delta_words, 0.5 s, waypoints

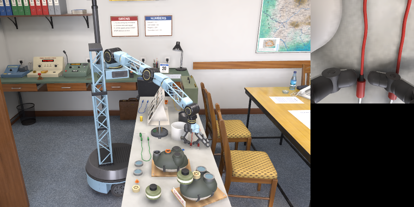R 254 1021 1774, 1 100 1, 98 -1 -18, 15, tips 0 -20 157, 30 122 159, 0 18 160, -30 122 159. Camera 1024, -1 36 93, 100 2 0

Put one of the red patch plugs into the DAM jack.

R down 1 tipaway 0 close 10t500504500i500502498m500495500r500503498
